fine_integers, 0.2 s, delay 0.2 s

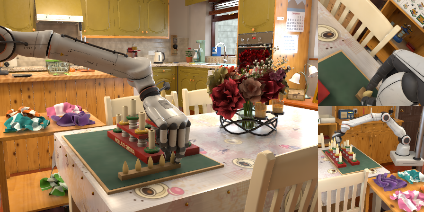R 814 18 816, 0 0 -100, 62 -78 0, 3, tips 22 47 176, 23 81 178, 9 62 103, -14 57 91, -30 56 82. Camera 695 -863 1136, 8 98 -18, 100 -9 -1
81399,1756,81595,-29631,-10387,26,279,2154,4744,17626,2271,8112,17787,913,6194,10295,-1397,5731,9135,-3032,5628,8220

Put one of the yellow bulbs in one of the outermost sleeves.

81178,2076,83668,-29628,-10387,27,0,2242,5915,17254,2471,7012,17487,914,6135,9638,-1391,5830,8488,-2917,5803,7691
